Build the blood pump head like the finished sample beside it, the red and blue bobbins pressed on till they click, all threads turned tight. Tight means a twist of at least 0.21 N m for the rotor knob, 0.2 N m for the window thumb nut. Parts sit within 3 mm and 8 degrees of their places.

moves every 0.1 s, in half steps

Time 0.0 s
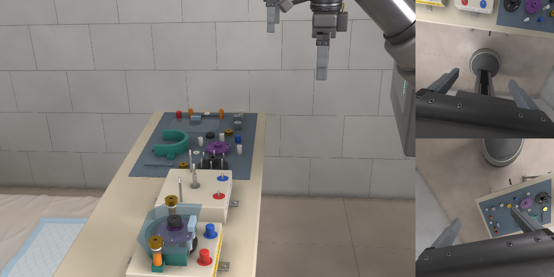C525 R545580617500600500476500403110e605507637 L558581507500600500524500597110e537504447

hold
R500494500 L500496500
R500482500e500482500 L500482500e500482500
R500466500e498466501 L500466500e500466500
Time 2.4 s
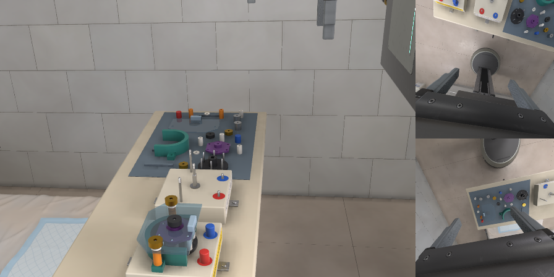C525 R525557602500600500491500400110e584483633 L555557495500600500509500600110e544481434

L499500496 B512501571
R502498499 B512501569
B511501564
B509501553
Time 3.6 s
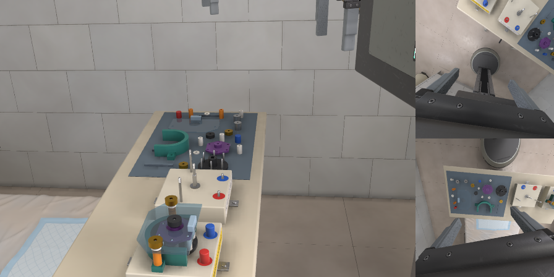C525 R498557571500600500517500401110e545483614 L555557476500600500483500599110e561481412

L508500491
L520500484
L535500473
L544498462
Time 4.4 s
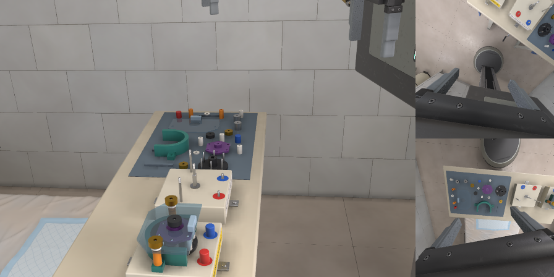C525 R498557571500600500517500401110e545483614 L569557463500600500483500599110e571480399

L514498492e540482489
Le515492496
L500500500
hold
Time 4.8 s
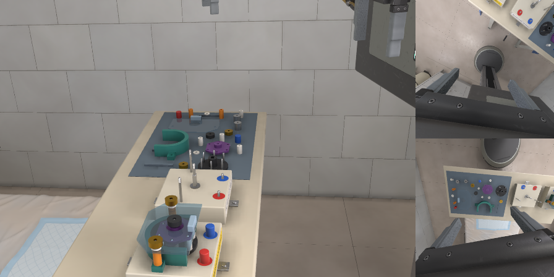C525 R499557571500600500517500401110e545483614 L570557463500600500483500599110e576477397

hold
R501498504
R503496513500500503500
R501494524499498506500
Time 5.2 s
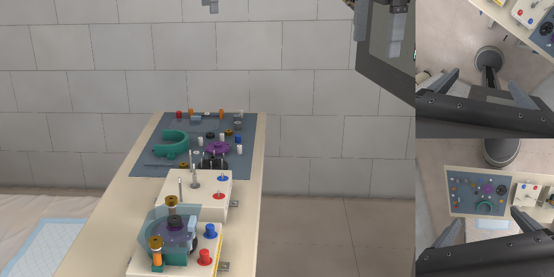C525 R498556573499600500517500402110e545483615 L570557463500600500483500599110e576477397

R503492536499496506500e529494523
R504490548498494507500e541492529
R507488558497494510500e551494539
R511488565497492512500e557500549
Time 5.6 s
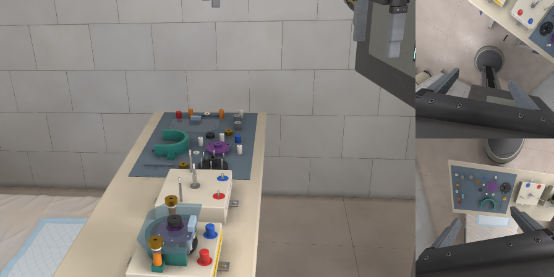C525 R499554583493600498521500402110e553482621 L570557463500600500483500599110e576477397

R514492573497490512500e563506554
R518498575496488514500e569514558
R521504572494486515500e573520560
R526510569493484513500e575530563
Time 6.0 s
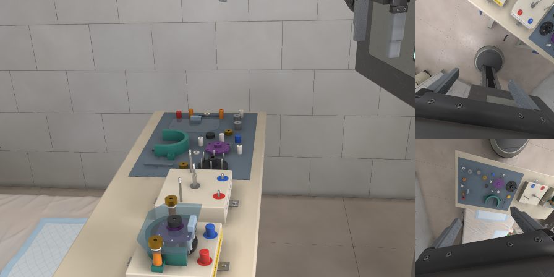C525 R503554599483598492531498405110e568485634 L570557463500600500483500599110e576477397

R528520562491482515500e574540564
R528528552490478516500e571550564
R527536540490476516500e564560562
R524544524487472516500e553568555
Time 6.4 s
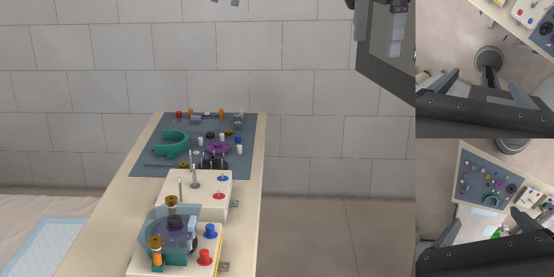C525 R509561609474595481547495412110e583496648 L570557463500600500483500599110e576477397

R521548507487470516500e545574551
R517548489486466518500e536578545
R512548473488464520500e524582540
R507544461488464520500e513578533
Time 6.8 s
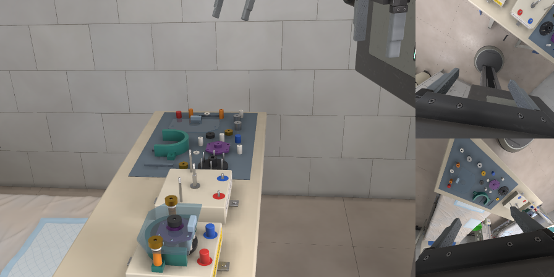C525 R512571606468588464568495427110e590513657 L570557463500600500483500599110e576477397

R506540452488464520500e504578528
R502534445489464521500e495574522
R501528440491464520500e488564517 L500500500
R503520439492466519500e480558511
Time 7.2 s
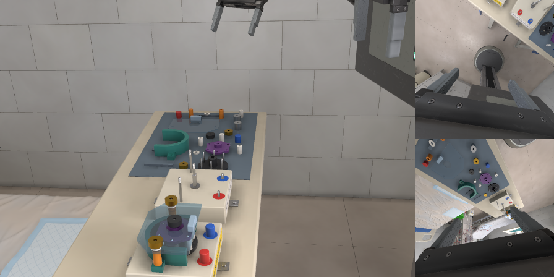C525 R513578596467580450584501445110e589528662 L570557463500600500483500598110e576477397

R501514440492470519500e479550506
R502510445494472518500e478544505
R503508452494476515500e480532501
R505506461496480511500e483524501
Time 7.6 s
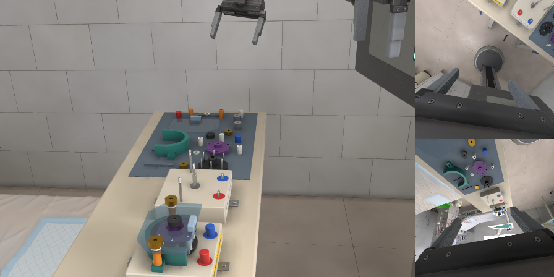C525 R513580583469573439593510465110e585537663 L570557463500600500483500599110e576477397

R504502469497486510500e486516498
R502500480498490507500e492512499
R501500489
hold
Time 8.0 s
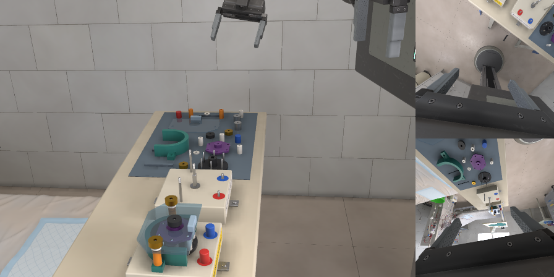C525 R514581579470571436595514471110e583540663 L570557463500600500483500599110e576477397

hold
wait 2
R498504497500498500500
R496510488498494501500
R491518476497488502500
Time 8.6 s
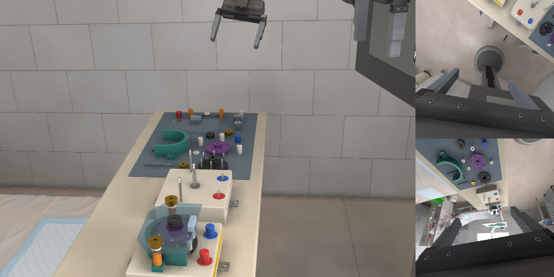C525 R513582578471571436595514472110e581541663 L570557463500600500483500599110e576477397

R487526464497482502500
R484532454498478504500
R484538441499472506500e427546481
R485544430501464507500e416538472
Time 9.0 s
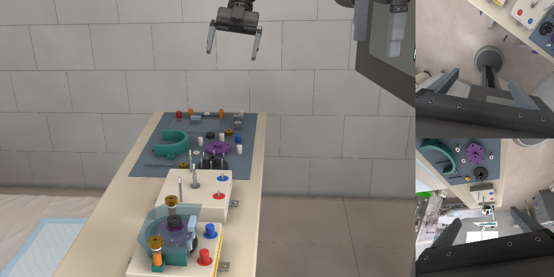C525 R511588569480569430598516488110e569550660 L570557463500600500483500599110e576477397

R487546419502458509500e402532460
R492550409506454511500e389526447
R497552406511450514500e385512435
R499554409515446519500e385498425
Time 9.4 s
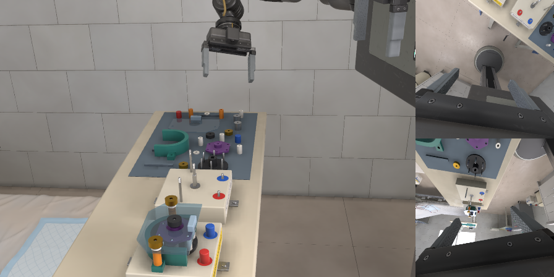C525 R509599551498571430595524521110e547555649 L570557463500600500483500599110e576477397

R503552416519444521500e387482416
R504552428525442521500e390466406
R502550445529442523500e403448403
R497546464533444525500e420438395
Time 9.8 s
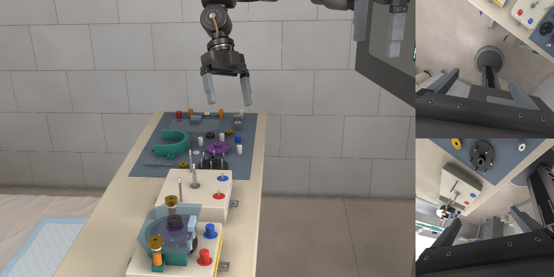C525 R509610535513583445572530562110e525549630 L570557463500600500483500599110e576477397

R488540482537446527500e431428397
R480534501538450526500e446424400
R473524514537456524500e462422410
R467516523536460523500e474428416
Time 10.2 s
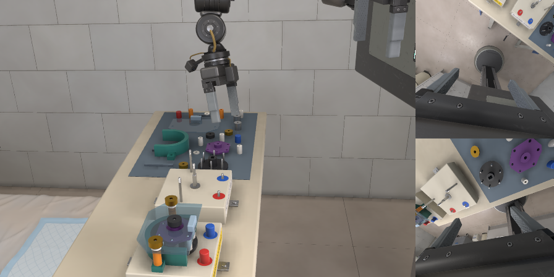C525 R505618534512596474539520590110e513533609 L570557463500600500483500599110e576477397

R463506527532466521500e484434426
R465498527526474517500e493444439
R471494525523480513500e497454451
R479494519517486509500e498470466
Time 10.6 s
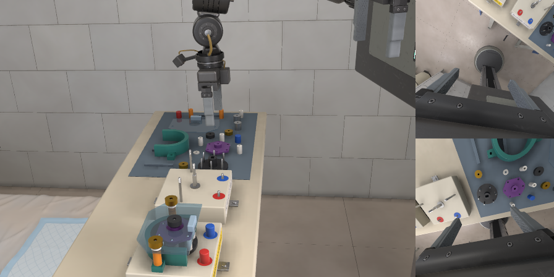C525 R498618540503600496517504598110e511521596 L570557463500600500483500599110e576477397

R487496510509492505500e499484480
R495500504
hold
hold
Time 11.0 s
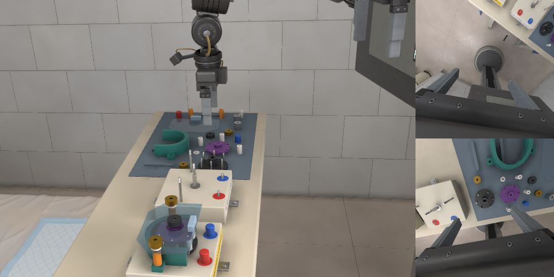C525 R496617541500600500513500599110e511519593 L570557463500600500483500599110e576477397

hold
hold
hold
R500512500501500502500
R500528500
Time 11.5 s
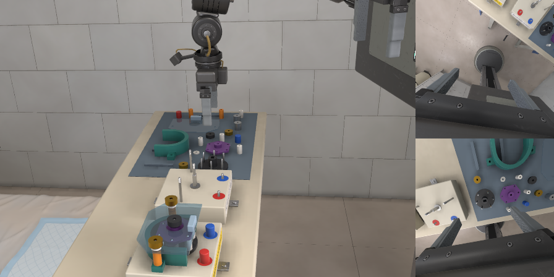C525 R496618541500600500513500599110e511520593 L570557463500600500483500599110e576477397

R500548500
R500560500
R500570500
R501574502
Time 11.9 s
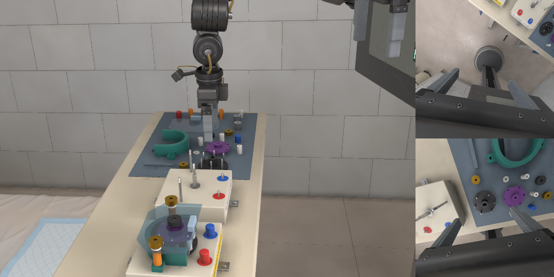C525 R496630541500600500514500599110e508528591 L570557463500600500483500599110e576477397

R501568502e489546493
R500554500498500501460e493534491
R500538500498500501460e495530494
R500524500500500500460e497528500
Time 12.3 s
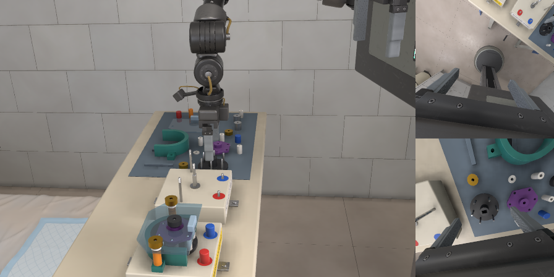C525 R496642541500600500513500599108e506537590 L570557463500600500483500599110e576477397

R500512500500500500460e499518506
R500504500500500500460
R501500502500500500460
R503500500500500500469
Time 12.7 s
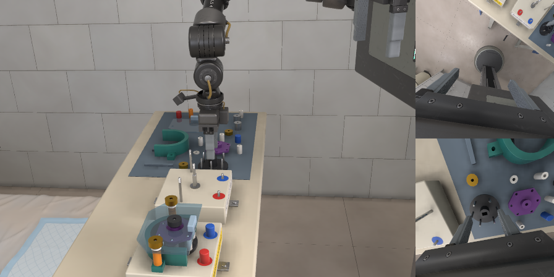C525 R496644541500600500513500599050e506539590 L570557463500600500483500599110e576477397

hold
hold
hold
R497516500
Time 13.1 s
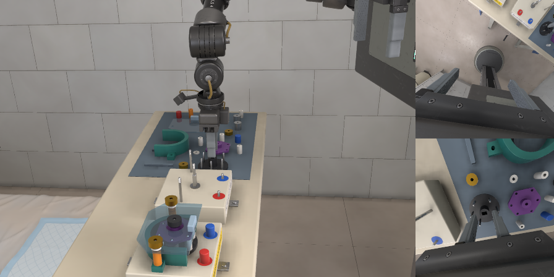C525 R496644541500600500513500599034e506539590 L570557463500600500483500599110e576477397

R497534500500502500500
R498538501
R500530500
R499516498
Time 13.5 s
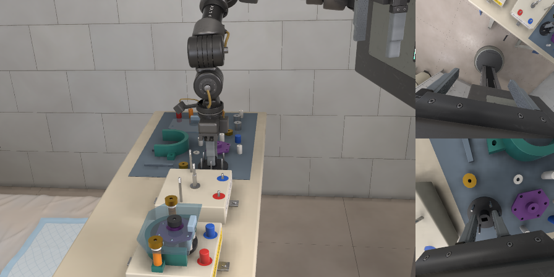C525 R496651541500600500514500599034e505545589 L570557463500600500483500599110e576477397

R502506499
hold
R500498500500500500467
hold
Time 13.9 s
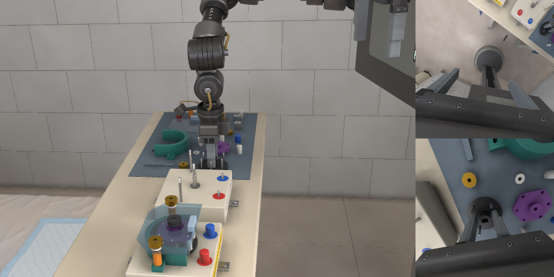C525 R496652541500600500514500599034e505545589 L570557463500600500483500599110e576477397

R500500500
hold
hold
hold
R500484500
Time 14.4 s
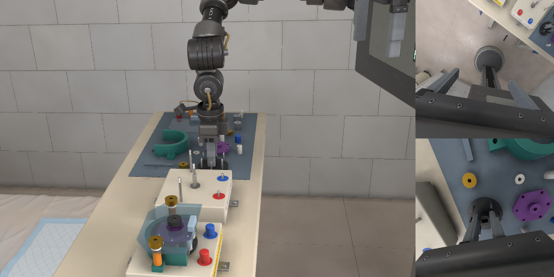C525 R496651541500600500514500599023e505545589 L570557463500600500483500599110e576477397

R500466497
R497446487
R495430478
R491416466e503438478
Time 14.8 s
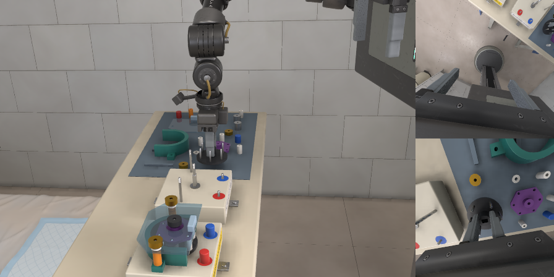C525 R495641539500600500514500599023e506538589 L570557463500600500483500599110e576477397

R489410457e504434466
R487408449e506434462
R487418442
R482448425
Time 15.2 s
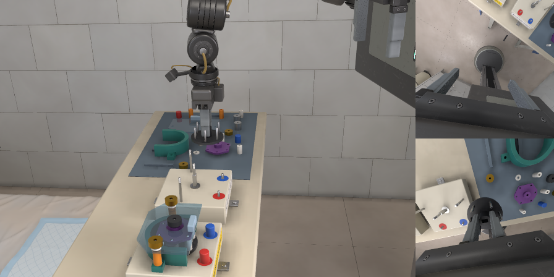C525 R493623528500600500514500599023e507525581 L570557463500600500483500599110e576477397

R478480411
R475498400
R474502403
R478506418
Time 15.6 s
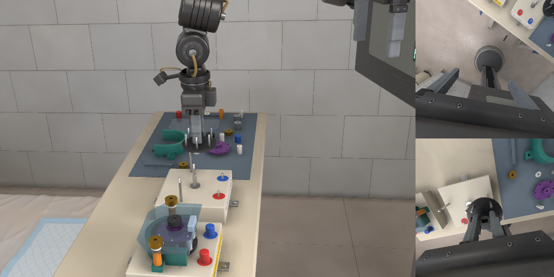C525 R488620509500600500514500599023e506526562 L570557463500600500483500599110e576477397

R484510438
R492514461
R495516478
R497510490
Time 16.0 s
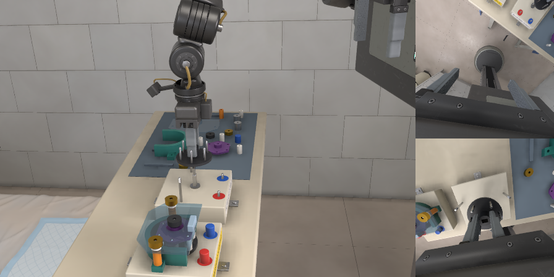C525 R486623499500600500514500599023e507529551 L570557463500600500483500599110e576477397

hold
hold
hold
hold
R500502503
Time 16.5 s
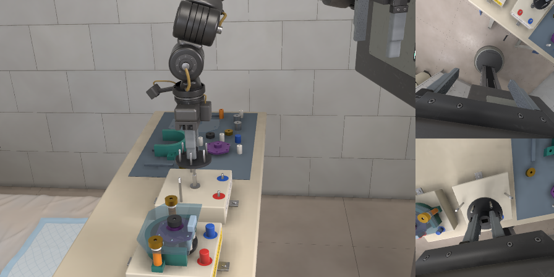C525 R485624498500600500514500599023e507530551 L570557463500600500483500599110e576477397

R498506504
R500508503
R500506500
R500506500
